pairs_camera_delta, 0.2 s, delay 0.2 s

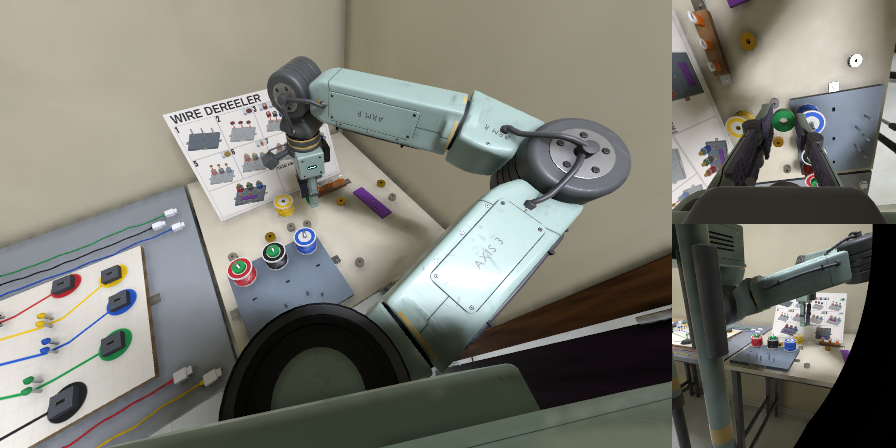R -60 -70 560, 1 58 81, 36 76 -55, 27. Base. Head -10 54. Camera 1339, 0 -59 -81

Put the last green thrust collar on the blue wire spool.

position x=-20 y=+69 z=-16 rotation rx=-0.6 ry=-0.3 rz=+0.2 grip=-5 | base forward=+0 left=+0 turn_left=+0.0
